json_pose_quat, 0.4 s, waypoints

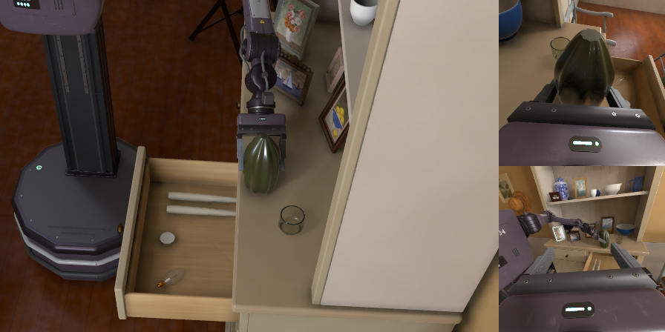R 475 -25 1238, -32 95 -7, 95 32 -2, 110. L 472 562 976, 83 6 -56, 7 -100 0, 85. Camera 1595 482 2270, -65 3 -76, -2 100 6
{"right": {"position": [0.475, -0.025, 1.238], "rotation": [0.557, -0.433, -0.590, -0.392], "gripper": 0.110}, "left": {"position": [0.472, 0.562, 0.976], "rotation": [0.016, -0.883, -0.034, -0.468], "gripper": 0.085}}

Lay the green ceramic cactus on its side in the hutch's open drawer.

{"right": {"rotation": [0.557, -0.432, -0.590, -0.393]}, "left": {"position": [0.469, 0.545, 1.002], "rotation": [0.022, -0.886, -0.021, -0.462], "gripper": 0.075}}
